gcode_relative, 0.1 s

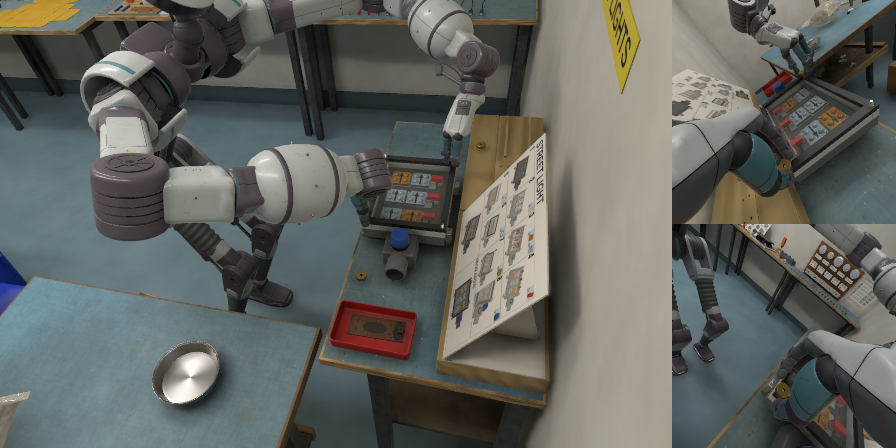R 626 -120 916, 0 0 -100, -38 92 0, 34, tips 22 31 153, 34 85 155, 9 86 155. L 784 157 916, 0 0 -100, -2 100 0, 16, tips 21 -39 153, 34 -75 155, 9 -76 154. Base. Camera 995 -907 1769, -35 61 -71, 91 39 -12

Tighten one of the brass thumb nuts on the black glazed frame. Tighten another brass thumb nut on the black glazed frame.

T2 G91 G1 X-0.2 Y0.8 Z-0.3 A0.0 B0.0 C-9.5 S0.0
T2 M100 (thumb) 0.0 -1.9 -2.0
T2 M100 (index) -0.1 1.0 -1.1
T2 M100 (middle) -0.1 1.4 -1.1
